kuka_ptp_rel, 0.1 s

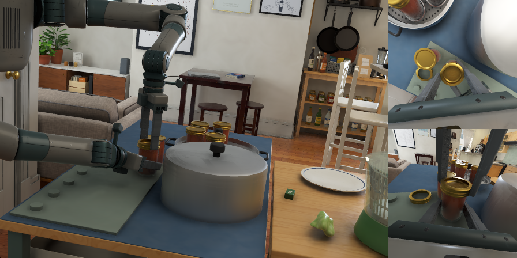R joints 50 8 -85 74 -61 25 -75, 539 267 41, -5 94 -34, 100 5 0, 65. L joints 94 47 -115 114 84 -69 129, 539 260 117, 0 0 -100, 89 -46 0, 74. Torso joints 856. Base. Camera 1390 -833 535, -51 82 -25, 83 55 10

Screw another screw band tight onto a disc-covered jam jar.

R: GRIP(56.6)
L: PTP_REL {A1 0.28, A2 0.18, A3 -0.47, A4 0.30, A5 -0.24, A6 0.66, A7 -11.74}
L: GRIP(67.6)
